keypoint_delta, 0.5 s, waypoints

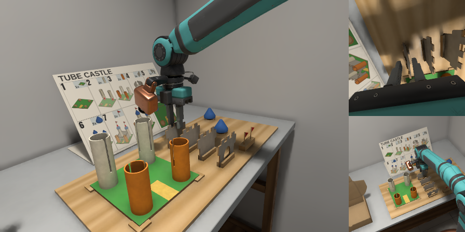R -12 227 600, 0 100 0, 75 0 -66, 26. Camera 313, -2 32 95, 100 7 0

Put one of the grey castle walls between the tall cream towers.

R500510500520500483481500518
